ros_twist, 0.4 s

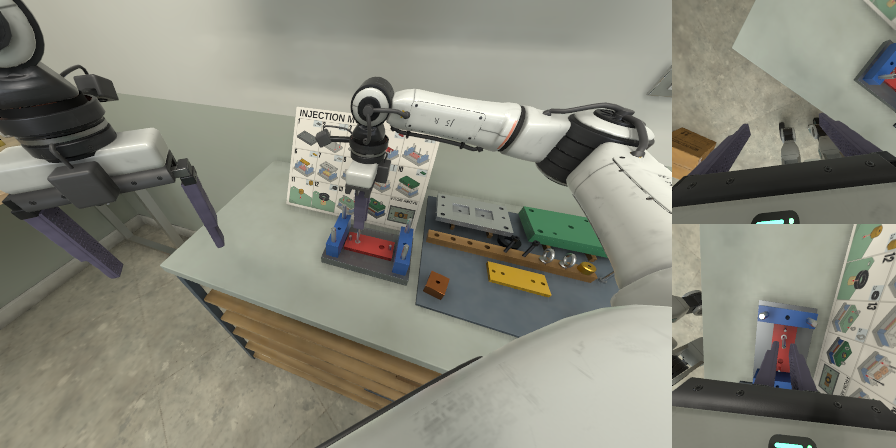R 481 -241 116, 0 0 -100, 74 -67 0, 20. L 436 115 223, 0 0 -100, 0 -100 0, 128. Base. Camera 145 -32 487, 65 -28 -70, -39 -92 0

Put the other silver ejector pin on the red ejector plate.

right_twist: {linear: {x: -0.077, y: -0.117, z: 0.054}, angular: {x: 0.00, y: 0.00, z: 0.00}}
right_gripper: {position: 0.026}
left_twist: {linear: {x: 0.000, y: 0.000, z: 0.000}, angular: {x: 0.00, y: 0.00, z: 0.00}}
left_gripper: {position: 0.128}
cmd_vel: {linear: {x: 0.000, y: 0.000}, angular: {z: 0.000}}
